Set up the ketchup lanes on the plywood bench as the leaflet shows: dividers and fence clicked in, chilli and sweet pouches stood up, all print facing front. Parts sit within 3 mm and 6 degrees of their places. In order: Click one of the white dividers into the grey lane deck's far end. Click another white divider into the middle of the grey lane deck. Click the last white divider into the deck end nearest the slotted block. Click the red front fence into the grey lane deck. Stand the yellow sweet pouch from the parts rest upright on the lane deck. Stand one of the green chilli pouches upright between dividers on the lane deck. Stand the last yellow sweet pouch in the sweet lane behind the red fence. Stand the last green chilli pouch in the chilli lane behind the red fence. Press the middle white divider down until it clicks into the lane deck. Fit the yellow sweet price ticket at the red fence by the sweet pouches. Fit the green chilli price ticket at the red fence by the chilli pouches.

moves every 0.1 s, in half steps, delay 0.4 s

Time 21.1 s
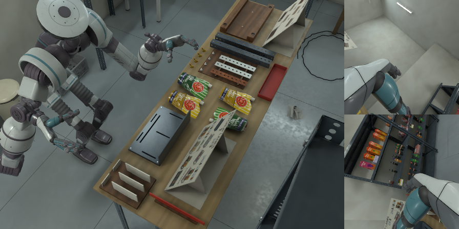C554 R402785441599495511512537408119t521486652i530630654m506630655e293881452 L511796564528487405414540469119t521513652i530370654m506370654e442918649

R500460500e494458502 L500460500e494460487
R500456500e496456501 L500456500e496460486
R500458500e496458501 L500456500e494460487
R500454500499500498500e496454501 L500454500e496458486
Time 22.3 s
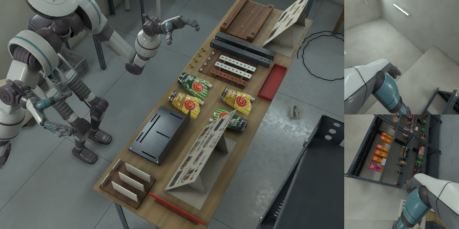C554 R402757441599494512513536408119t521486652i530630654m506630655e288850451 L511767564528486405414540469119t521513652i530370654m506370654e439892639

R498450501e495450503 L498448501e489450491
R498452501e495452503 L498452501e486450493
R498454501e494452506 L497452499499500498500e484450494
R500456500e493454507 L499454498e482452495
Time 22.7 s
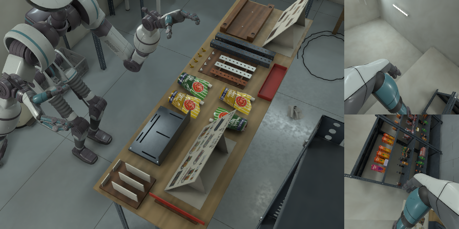C554 R401746441599494512513536408119t521486652i530630654m506630655e288841451 L511756564528486405414540469119t521513652i530370654m506370654e438883637

R500454500499500498500e493454507 L500454500e482450495
R498452501e493452507 L498454501e482448495
R498458501e493454507 L498456501e481450496
R497460499e493454507 L500460500e478452496
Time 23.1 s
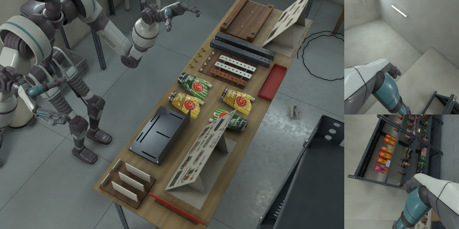C554 R401736441599494512513536408119t521486652i530630654m506630655e287830452 L511746564528486405414541468119t521513652i530370654m506370654e435872635

R499460498e491452508 L500460500e477450494
R502462499501502502500e489452509 L502464499e472450495
R503470501e487456513 L502472499e467452501
R503480498e486466514 L503484498501500502500e466460503
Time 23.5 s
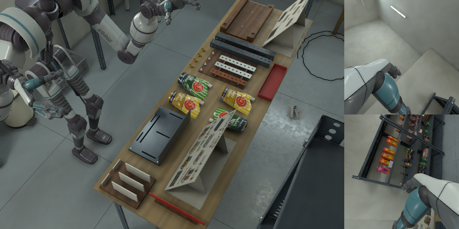C554 R401728441599493512514536408119t521486652i530630654m506630655e285821453 L510738564528486405414541468119t521513652i530370654m506370654e431862634

R505492497501500502500e485474510 L503494498502500503500e474474498
R507504496502500503500e487482502 L505506497e483490492
R505506497 L505508497
L503500498
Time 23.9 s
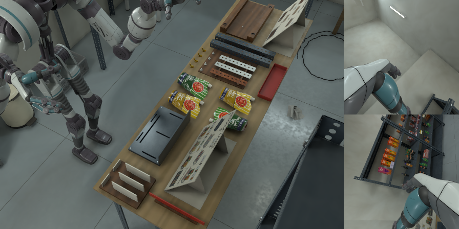C554 R401720441599493511513536408119t521486652i530630654m506630655e284812455 L511730564528485405414541468119t521513652i530370654m506370654e426852633

hold
hold
hold
B502498499
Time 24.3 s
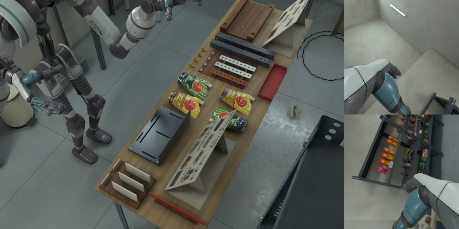C554 R402721440599495511512537408119t521486652i530630654m506630655e281809457 L512732563528487405414540469119t521513652i530370654m506370654e421850633

B508491498
B515483497
B522475495
B526470494
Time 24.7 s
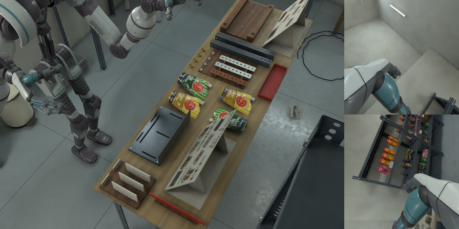C554 R402720440599495511512537408119t521486652i530630654m506630655e281808457 L512731563528487405414540469119t521513652i530370654m506370654e421849633

B529467493
B528468494
B525472494
B519478496
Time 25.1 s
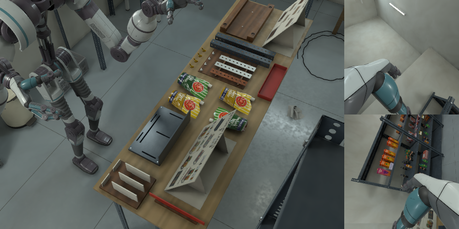C554 R403720431599495510511537408119t521486652i530630654m506630655e282808450 L513731553527487405413540470119t521513652i530370654m506370654e424849625

B512486497
L497496510500500500500
hold
hold
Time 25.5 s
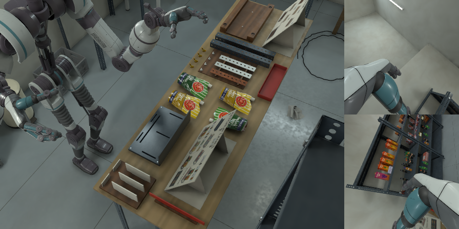C554 R404721411600495508510537408119t521486652i530630654m506630655e283808434 L517731531526487404413540471119t521513652i530370654m506370654e428849606

hold
hold
hold
hold
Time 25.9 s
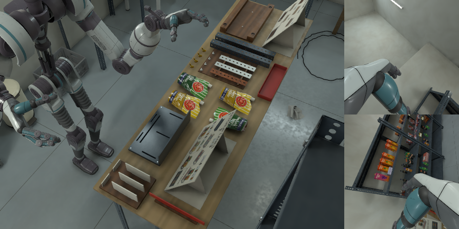C554 R403720409600495508510537408119t521486652i530630654m506630655e283808429 L517731529525487404413540472119t521513652i530370654m506370654e429849601

hold
hold
hold
hold
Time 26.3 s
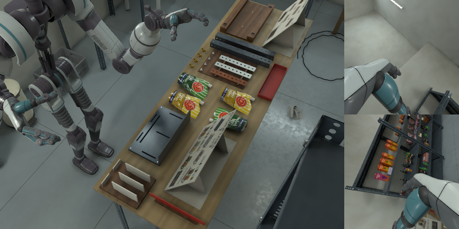C554 R403720409600495508509537408119t521486652i530630654m506630655e283808430 L517731529525487404413540472119t521513652i530370654m506370654e429849601

E503510
E510534
E517562
E522579
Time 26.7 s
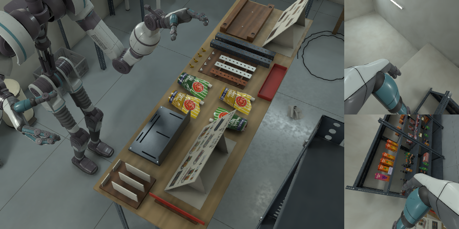C554 R403720410600495508509537408119t521486652i530630654m506630655e283808430 L517731529525487404413540472119t521513652i530370654m506370654e429849601

E520573
E514548
hold
hold
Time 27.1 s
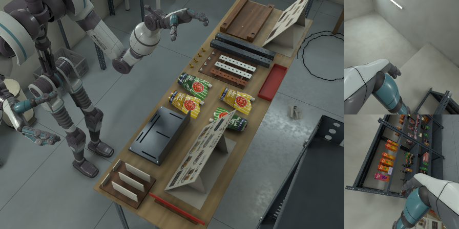C554 R403720409600495508509537408119t521486652i530630654m506630655e283808430 L517731529525487404413540472119t521513652i530370654m506370654e429849601

hold
hold
L500500500
hold
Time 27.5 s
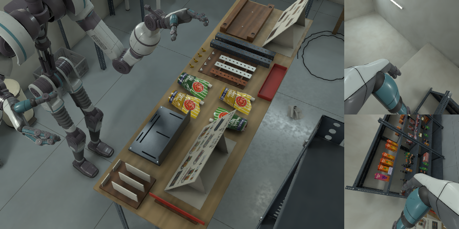C554 R403720409600495508509537408119t521486652i530630654m506630655e283808430 L517731529525487404413540472119t521513652i530370654m506370654e429849601

R502502499502498499500t500502501i500498501m500498500 L501502502502500499500
R504510500504492495500t500505501i500494501m500494500 L500510507510500497500e515498542
R507520500508486493500t500509501i500491501m500491500 L501518513517498493500e524496578
R511532503512478489500t500510501i500490500m500489500 L501528522525498491500
R515538505514472485500t500511500i500491500m500489500 L500532528530498488500
R515544503518470483500t500511500i500490500m500489500 L501538530536500486500
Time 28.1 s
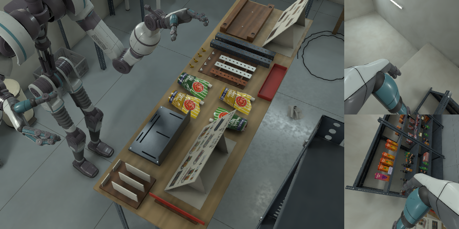C554 R403720409599494509511538408119t521488652i530628654m506629654e283808430 L517731529525488404413541472119t521513652i530370654m506370654e429849602

R515544503518470483500t500511500i500490500m500489500 L500538528536500486500
R515544503518470483500t500511500i500489500m500489500 L500538528535500485500
R518546503520470482500t500511500i500489500m500489500 L500540528535500485500
R518544503520472482500t500510500i500489500m500489500 L500540528535500485500
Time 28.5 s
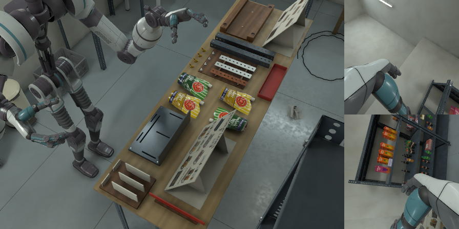C554 R406727411596484524529544415095t522500653i530615655m506616654e286819436 L517738534527504404417551479119t521514652i530370654m506370654e434848620

R518544503521474481500t500510500i500489500m500489500 L500538528535500485500
R519546505521474481500t500509500i500489500m500489500 L500540528535502485500
R519548505521474481500t500509500i500489500m500489500 L500540528535504485500
R518546508521474481500t500509500i500494500m500495500 L502540527535504485500
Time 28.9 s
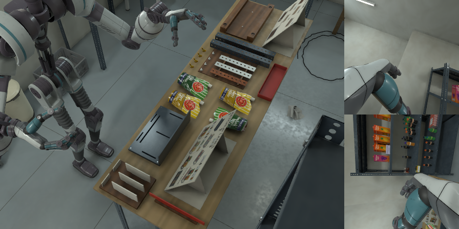C554 R409734412587471539549549428071t522512653i530603655m506604654e290831445 L517746538528522407422562491119t521514652i530370654m506370654e438842643

R518546508523476480500t500503500i500496500m500495500 L502540527534504483500
R521546509526478481500t500505499i500494499m500497499 L500540528534506483500
R521548509526478481500t500499500i500499500m500499500 L499540526534508483500
R520546511528480481500t500502500m500499500 L500542528533508481500
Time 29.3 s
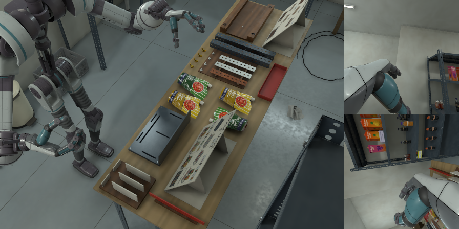C554 R412743414572451549569551449043t522525653i530588655m506588655e297841454 L517756545532543416431572511119t521514652i530370654m506370654e441832664

R519548510528482481500t500507499i500496499m500498500e555540568 L500542528531508482500
R518546511531486482500t499500500i500501500m499500500 L500542528531510482500
R519544512531488482500t500501500i500501500m500501500 L499542526531512482500
R520546514532488484500m500501500 L500544528531512482500
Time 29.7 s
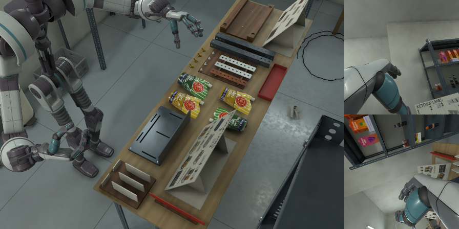C554 R415750415558435550582548467035t522529653i530583654m506585654e307850465 L517763550535557425440575528119t521514652i530370654m506370654e441819683

R520544514534488483500 L499544526530512480500
R517542513535490485500e513524562 L499544526530514480500
R518544515536492486500e488518551 L499544526530514480500
R517544513535494489500e476516546 L500542528528516481500
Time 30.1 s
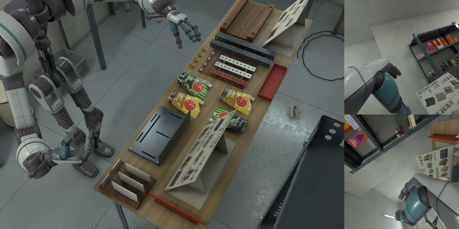C554 R419760417542417537591541489034t521531653i530585654m506586654e317858479 L517774557540568439454573551119t521514652i530370654m506370654e440802699

R515542514538494490500e478514545 L497542527527516480500
R515542514539494491500e474512543 L498546529526516481500
R516542516538496494500e471510542 L498548529526518481500
R516538516538496494500e468508537 L501544530526520481500
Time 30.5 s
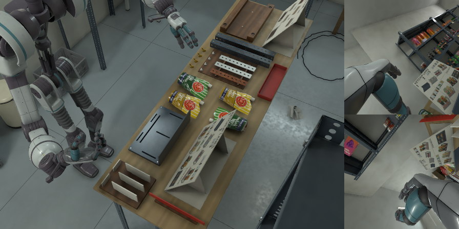C554 R422768420531406518595532504034t521531653i530585654m506586654e320863492 L517783563545574450470565570119t521514652i530370654m506370654e439784709

R516538516539498496500e466506533 L500546528526520481500
R516540516538498499500e463506528 L498548529526520481500
R514536517539498500500e467504526 L498546529525520479500
R513538515539498500500e470504529 L498546529522522478500
